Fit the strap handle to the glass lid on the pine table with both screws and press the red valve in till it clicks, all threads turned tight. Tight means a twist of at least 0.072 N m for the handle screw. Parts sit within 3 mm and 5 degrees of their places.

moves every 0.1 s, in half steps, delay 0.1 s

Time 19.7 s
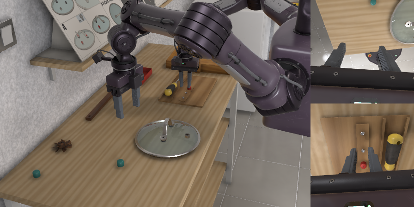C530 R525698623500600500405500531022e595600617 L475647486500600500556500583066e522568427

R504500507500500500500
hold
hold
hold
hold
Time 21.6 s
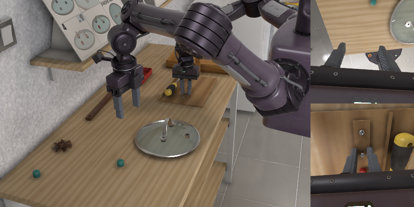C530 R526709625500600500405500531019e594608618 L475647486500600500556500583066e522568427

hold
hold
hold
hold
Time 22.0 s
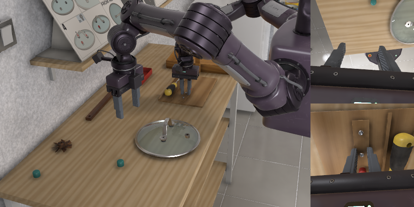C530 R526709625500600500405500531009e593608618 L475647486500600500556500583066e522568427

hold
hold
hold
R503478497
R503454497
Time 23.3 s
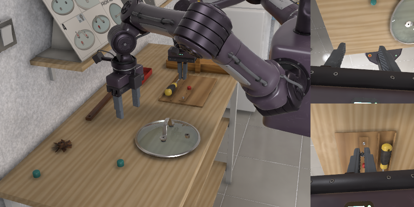C530 R521682607500600501405500531008e593594614 L475647486500600500556500583066e522568427

R473498400e453500470
R473500400e451492461
R473498400e450484454
R473498400e448492452
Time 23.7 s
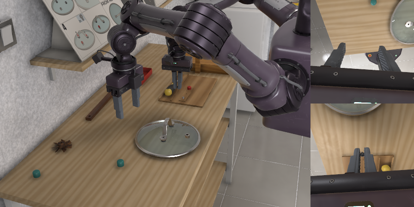C530 R513682582500600500405500531008e581590604 L475647486500600500556500583066e522568427

R473498400e448502452
R475500401e449506450
R475500401e450504443
R475498401
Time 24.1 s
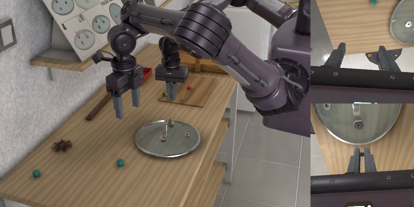C530 R507682559500600500405500531008e570590593 L475647486500600500556500583066e522568427

R475498401
R475502401e458498422
R476514405e461502419
R478526417e465520429
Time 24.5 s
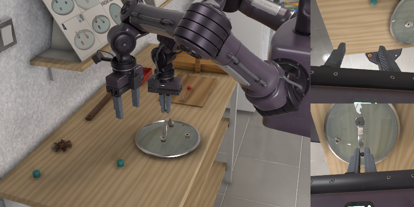C530 R501683537500600500405500531008e561591576 L475647486500600500556500583066e522568427

R487538447
R497540479
R502524496
hold
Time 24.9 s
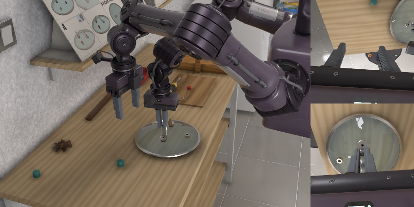C530 R499691530500600500405500531008e557596571 L475647486500600500556500583066e522568428

hold
R503498500
hold
hold
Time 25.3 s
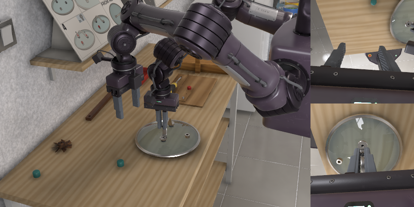C530 R499691530500600500405500531008e557596571 L475647486500600500556500583066e522568427

R504500504
hold
hold
hold
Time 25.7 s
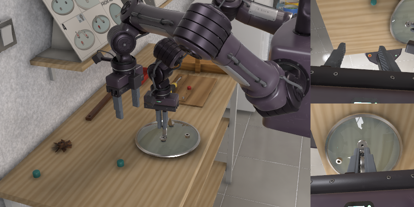C530 R499691530500600500405500531008e557596571 L475647486500600500556500583066e522568427

R504518502
R506536503
R506538503
R503528503
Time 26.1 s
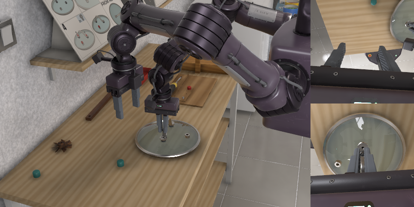C530 R499696530500600500405500531008e556598571 L475647486500600500556500583066e522568427

R503520500
R503512500
R503510500
R503510500
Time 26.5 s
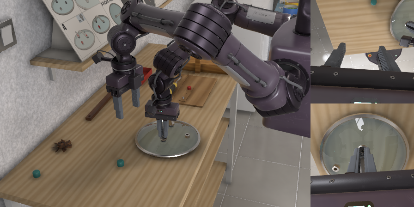C530 R499700530500600500405500531008e556601571 L475647486500600500556500583066e522568427

R501510501
hold
hold
R501504501
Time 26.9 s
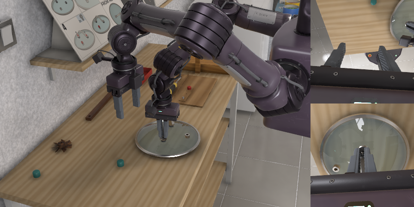C530 R499700530500600500405500531008e555602571 L475647486500600500556500583066e522568428

R501498501
R500492503
R500488500
hold
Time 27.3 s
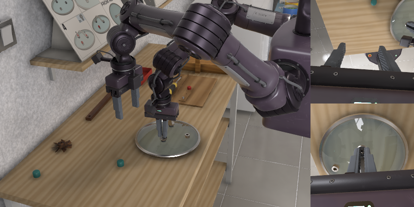C530 R499699530500600500405500531008e556601571 L475647486500600500556500583066e522568428

hold
hold
hold
R503504500500502500500
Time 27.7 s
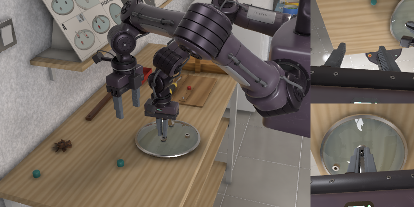C530 R499699530500600500405500531008e556601571 L475647486500600500556500583066e522568427

R503510500
R504512502
R504510502
hold
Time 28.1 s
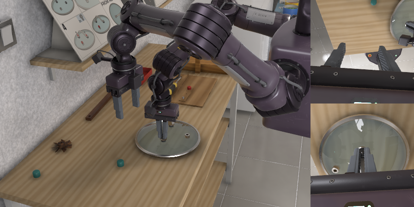C530 R499701530500600500405500531008e555602571 L475647486500600500556500583066e522568427

hold
R501502501500500500512
hold
hold
hold
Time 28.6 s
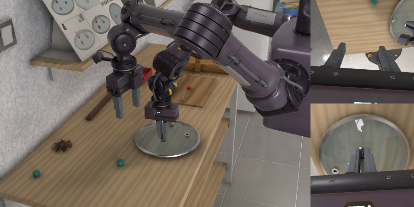C530 R499701530500600500405500532013e555603570 L475647486500600500556500583066e522568427

R503494500
R506476500
R506454503e507474502
R506436513e514460506
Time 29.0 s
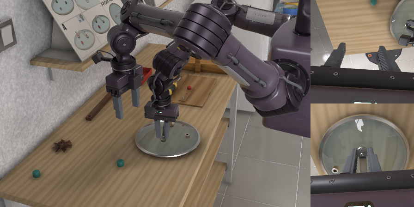C530 R499700530500600500405500531020e555602571 L475647486500600500556500583066e522568427

R510430526e519458518
R519450556e526470544
R526476585e534480564
R530492598e538488568
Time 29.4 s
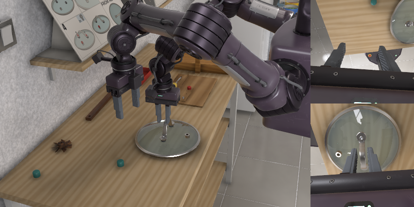C530 R501687537500600500405500532020e560593577 L475647486500600500556500583066e522568427

R528496599e538492563
R530500598500500500500e540490556
R531500596e540494553
R531498596e543496550
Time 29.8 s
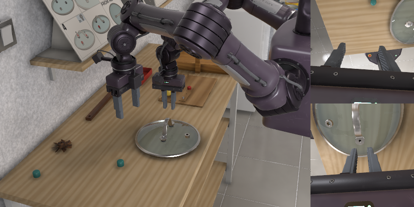C530 R506686559500600500405500531020e569590592 L475647486500600500556500583066e522568427

R532498598
R530498598
R530498598
R530500598
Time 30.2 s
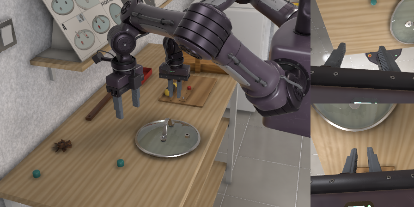C530 R513686580500600500405500531020e580589603 L475647486500600500556500583066e522568427

R530500598
R528502596
R530510595e528520528
R526530585e520536528
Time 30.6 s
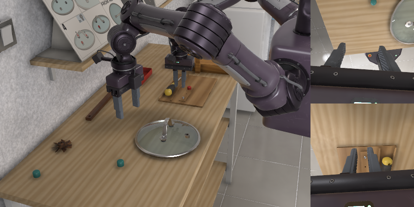C530 R519686602500600500405500531020e589590610 L475647486500600500556500583066e522568427

R521548570e510546523
R514552542
R506544516
R504524502
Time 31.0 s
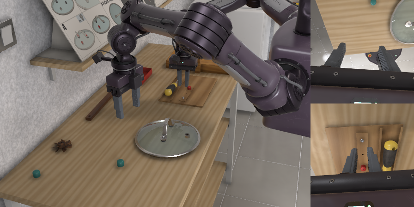C530 R523696617500600499405500531020e593598616 L475647486500600500556500583066e522569427

R503506497
hold
hold
hold
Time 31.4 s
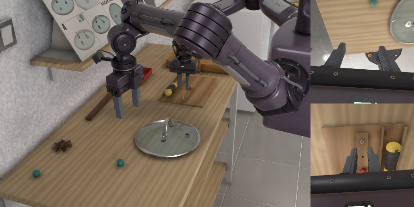C530 R523699617500600500405500531020e593600616 L475647486500600500556500583066e522568427

hold
R501498499
R500498497
hold
hold
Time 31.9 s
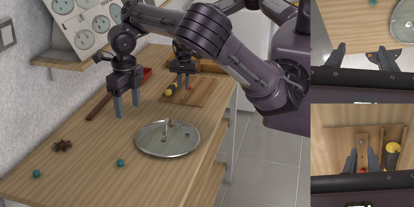C530 R523699617500600500405500531020e592600616 L475647486500600500556500583066e522568427

hold
R503518497e491522502
R503534497e491536505
R504536499
R503528500
